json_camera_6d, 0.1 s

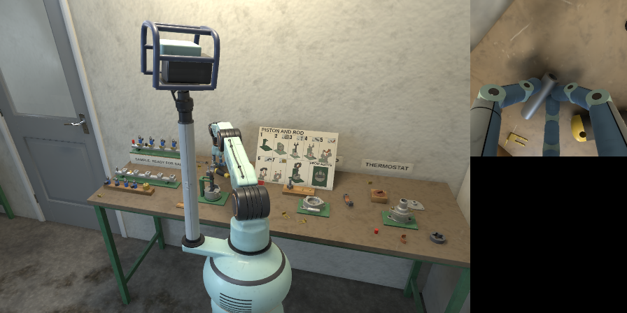R -84 42 1932, 8 77 64, 8 63 -77, 11, tips 0 -19 146, 6 10 142, -6 10 142. Base. Camera 996, -3 -87 -49
{"arm": {"position": [-0.084, 0.042, 1.932], "rotation": [0.994, -0.111, 0.009, 0.078, 0.631, -0.772], "gripper": 0.011, "thumb": [0.000, -0.019, 0.146], "index": [0.006, 0.010, 0.142], "middle": [-0.006, 0.010, 0.142]}, "base": [0.000, 0.000, 0.000]}

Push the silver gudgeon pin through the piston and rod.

{"arm": {"position": [-0.080, 0.027, 1.906], "rotation": [0.996, -0.087, 0.000, 0.059, 0.676, -0.734], "gripper": 0.000, "thumb": [0.000, 0.003, 0.135], "index": [-0.007, -0.005, 0.131], "middle": [0.007, -0.004, 0.131]}, "base": [0.000, 0.000, 0.000]}
